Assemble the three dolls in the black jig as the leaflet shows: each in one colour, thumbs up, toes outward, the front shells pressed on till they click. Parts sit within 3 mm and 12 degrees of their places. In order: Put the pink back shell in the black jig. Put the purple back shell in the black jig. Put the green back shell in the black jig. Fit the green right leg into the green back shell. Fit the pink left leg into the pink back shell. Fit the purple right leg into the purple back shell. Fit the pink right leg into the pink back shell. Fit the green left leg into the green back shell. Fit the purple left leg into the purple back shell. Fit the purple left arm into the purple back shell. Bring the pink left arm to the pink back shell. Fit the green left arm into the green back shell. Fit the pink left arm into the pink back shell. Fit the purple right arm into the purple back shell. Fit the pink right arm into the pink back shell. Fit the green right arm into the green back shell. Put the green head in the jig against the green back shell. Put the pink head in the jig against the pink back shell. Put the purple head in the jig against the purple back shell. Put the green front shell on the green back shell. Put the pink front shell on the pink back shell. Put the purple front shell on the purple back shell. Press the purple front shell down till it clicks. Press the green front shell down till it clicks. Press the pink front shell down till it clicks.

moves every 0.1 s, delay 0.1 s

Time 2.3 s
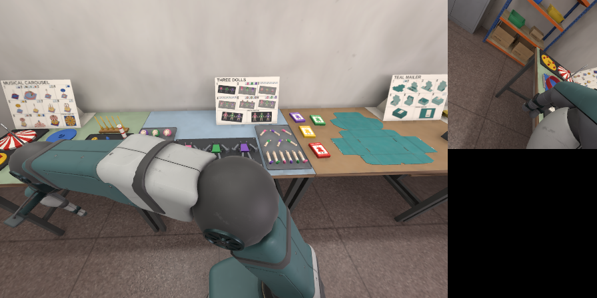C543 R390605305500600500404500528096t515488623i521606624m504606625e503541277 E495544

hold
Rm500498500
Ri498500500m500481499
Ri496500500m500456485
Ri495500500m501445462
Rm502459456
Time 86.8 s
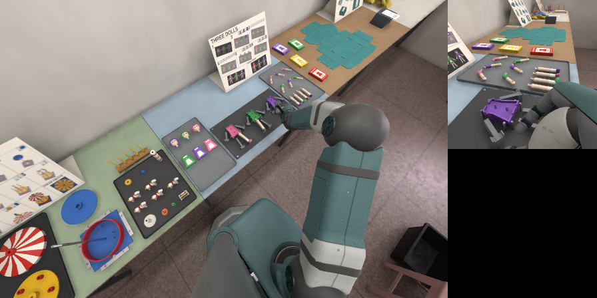C565 R568678390455576547579509561011t516529624i515565626m506544574e562567294 E553566

B575499491
B575499491
B573500494
B571500493
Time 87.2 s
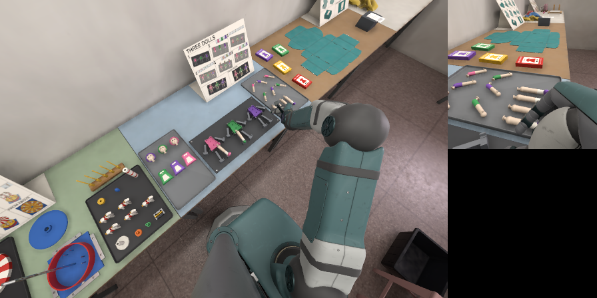C565 R568678390455576547579509561011t516529624i515565626m506544574e561567294 E553566

B567500492
B562499492
B557500493
B550500495
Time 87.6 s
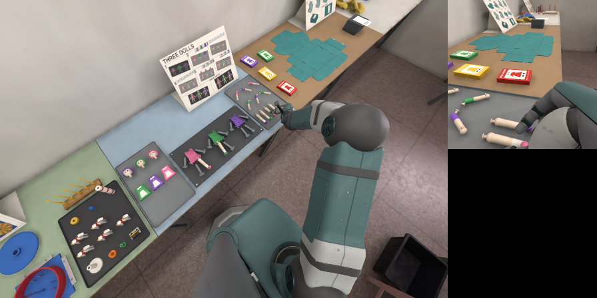C565 R567678390455576547579509561011t516529624i515565626m506544574e561567294 E553566

B542500496
B534500495
B526500497
B517500498
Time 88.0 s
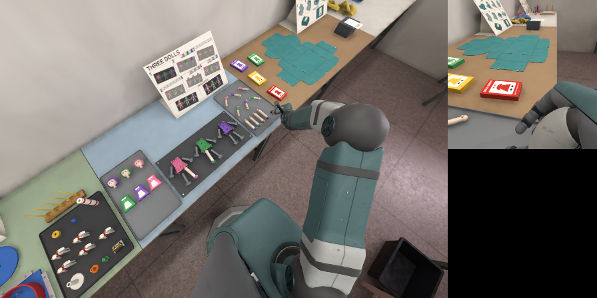C565 R567678390455576547579509561011t516529624i515565626m506544574e561567294 E553566

hold
hold
hold
hold
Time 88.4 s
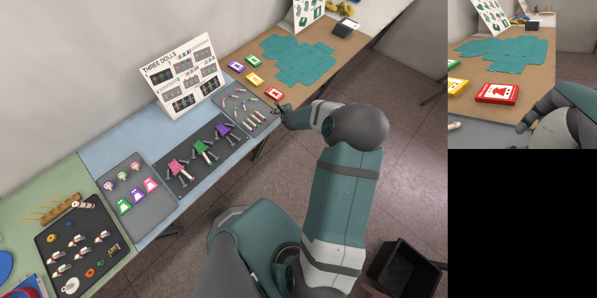C565 R568678390455576547579509561011t516529624i515565626m506544574e562567294 E553566

hold
R493504503500498500500t499501500i500498500
R484509506499496499500
R475516511498494499500
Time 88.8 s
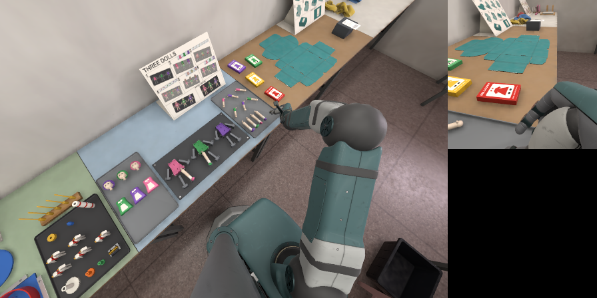C565 R566679391455576546578508562010t515529624i515565626m506544574e561567294 E553566

R470521513498493499500t500501500
R475523510499494499500
R485523505499496499500
R494522502
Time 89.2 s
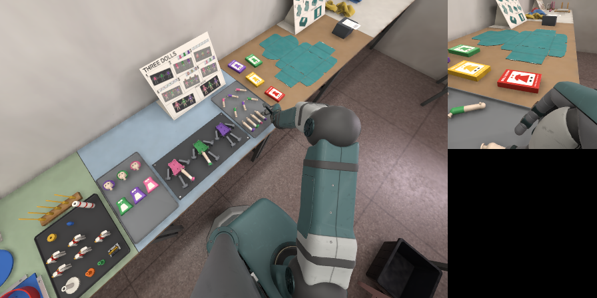C565 R555688395453579540573509568009t515530624i515564626m506544574e557576299 E553566

R498520500
R499515500
R500509500
hold
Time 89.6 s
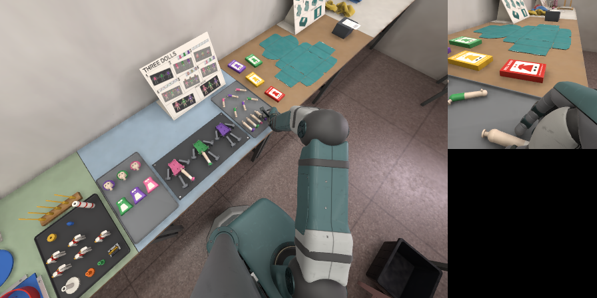C565 R554695395453579539572509569009t515530624i515564626m506544574e556581302 E553566

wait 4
R501500500
Ri500501499
hold
hold
hold
